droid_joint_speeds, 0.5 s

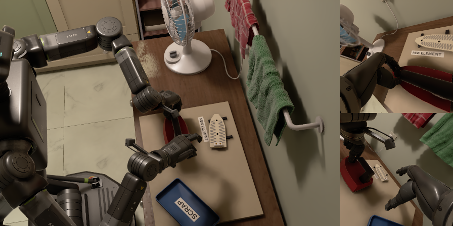R joints 45 50 -37 117 50 -56 20, 524 -167 162, 33 19 -92, 79 47 38, 96, tips 15 -12 123, 24 105 124, 6 106 125, -10 40 66, -22 39 60. L joints 89 14 -98 90 54 -100 121, 519 53 76, 1 0 -100, -72 -69 0, 21, tips 14 -29 124, 23 -65 125, 6 -65 124, -10 -42 58, -22 -41 53. Torso joints 286. Camera 422 -836 1343, 6 58 -82, 98 -19 -6

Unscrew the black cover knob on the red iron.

[0.00, 0.00, 0.00, 0.00, 0.00, 0.00, 0.00, 0.00, 0.000, 0.000, 0.000, 0.000, 0.000, 0.000, 0.000, 0.000, 0.000, 0.000, 0.000, 0.000, 0.000, 0.000, 0.000, 0.06, -0.01, -0.06, 0.00, 0.07, 0.03, 0.02, 0.75, 0.000, 0.014, 0.002, 0.001, -0.011, 0.002, 0.000, -0.006, 0.000, 0.000, 0.002, 0.003, -0.001, 0.002, 0.002, 0.000]
